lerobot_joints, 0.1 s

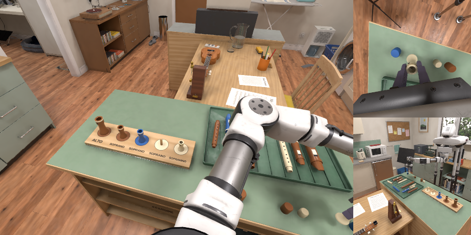R joints 21 95 97 92 -95 -83 -130, 453 -507 91, 0 0 -100, -29 96 0, 25. Torso joints 669. Base. Camera 252 4 646, 72 3 -69, 5 -100 0
{"j1.pos": 21.5, "j2.pos": 95.0, "j3.pos": 97.1, "j4.pos": 92.1, "j5.pos": -94.9, "j6.pos": -82.5, "j7.pos": -130.0, "grip.pos": 23, "t1.pos": 669.4, "forward.pos": 0.0, "left.pos": 0.0, "turn_left.pos": 0.0}

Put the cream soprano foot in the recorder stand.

{"j1.pos": 15.9, "j2.pos": 98.0, "j3.pos": 94.7, "j4.pos": 97.2, "j5.pos": -97.6, "j6.pos": -84.2, "j7.pos": -127.1, "grip.pos": 0, "t1.pos": 669.2, "forward.pos": 0.0, "left.pos": 0.0, "turn_left.pos": 0.0}
